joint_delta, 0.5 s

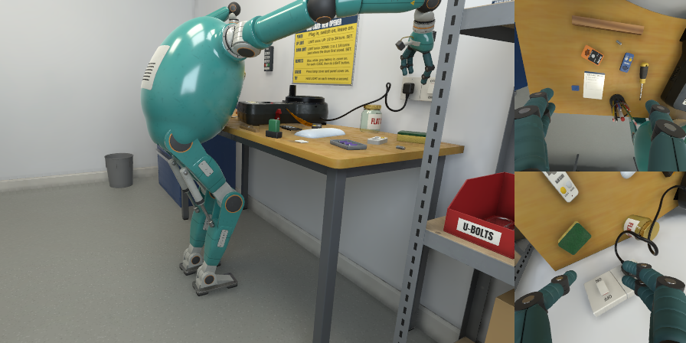R joints 97 104 -77 51 132 -81 -105, 508 -638 976, 38 29 -88, 19 91 38, 65, tips 0 -43 146, 12 40 147, -12 39 147. L joints -25 107 85 109 117 -115 127, 339 406 1082, 0 1 -100, 0 -100 -1, 126, tips 0 75 145, 12 -74 147, -12 -74 147. Torso joints 388. Base. Camera -532 -1382 936, 49 83 -26, 87 -50 3

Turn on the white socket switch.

R381480479513648727479484t500507500i500495500m500495500 L500500500500500499500500 B500500500
